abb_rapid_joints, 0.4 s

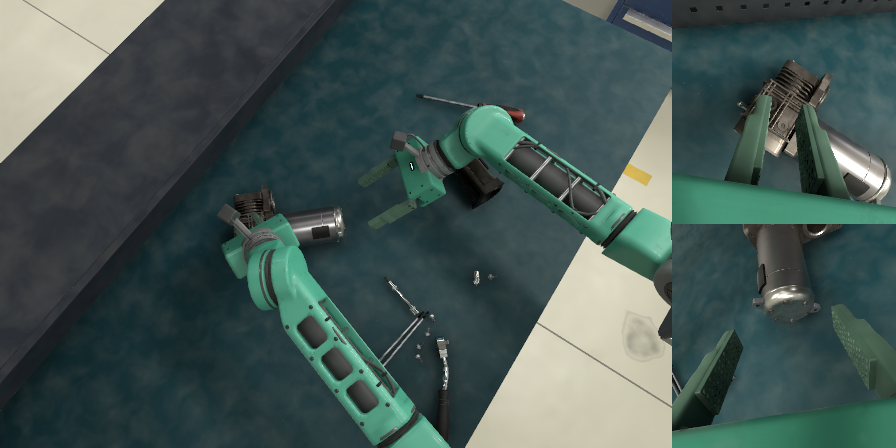R joints 8 -23 87 21 74 -78 138, 575 -140 95, 45 67 -59, 73 -66 -19, 86. L joints -13 15 42 42 25 -64 6, 718 37 129, 66 -27 -70, -38 -92 0, 24. Torso joints 310. Base. Camera 354 202 1033, 24 -27 -93, -79 -61 -3
T_ROB_R: MoveAbsJ [8.0,-23.2,87.3,21.2,74.3,-78.4,137.9], vmax, fine, tool0;
T_ROB_R: g_MoveTo 86.4;
T_ROB_L: MoveAbsJ [-13.4,15.0,41.6,42.3,25.3,-63.5,6.2], vmax, fine, tool0;
T_ROB_L: g_MoveTo 24.3;
Set_torso [310.0];
Set_base [0.0,0.0,0.0];

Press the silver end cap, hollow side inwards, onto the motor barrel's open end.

T_ROB_R: MoveAbsJ [7.9,-22.7,86.8,21.0,74.3,-78.2,137.8], vmax, fine, tool0;
T_ROB_L: MoveAbsJ [-13.4,15.1,41.4,42.2,25.3,-63.4,6.1], vmax, fine, tool0;
